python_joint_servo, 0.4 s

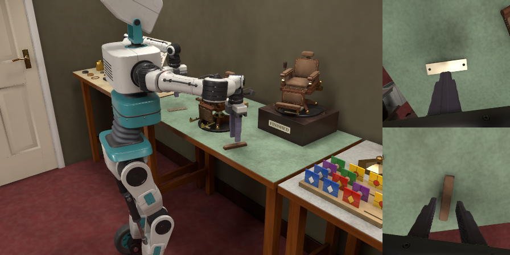R joints 94 65 -104 114 -93 80 -126, 406 -302 53, 0 0 -100, -8 -100 0, 40. L joints 100 69 -104 128 91 -84 143, 352 276 94, 0 -1 -100, 99 -11 0, 0. Torso joints 387. Base. Camera -349 -1596 753, 35 85 -40, 92 -40 -4
right.servo_j([1.634, 1.131, -1.813, 1.990, -1.617, 1.392, -2.205])
right.gripper.move(0.040)
left.servo_j([1.751, 1.200, -1.808, 2.234, 1.583, -1.470, 2.487])
left.gripper.move(0.000)
torso.move(0.387)
base.move(0.000, 0.000, 0.000)

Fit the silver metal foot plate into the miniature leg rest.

left.servo_j([1.729, 1.197, -1.817, 2.229, 1.558, -1.451, 2.481])
left.gripper.move(0.040)
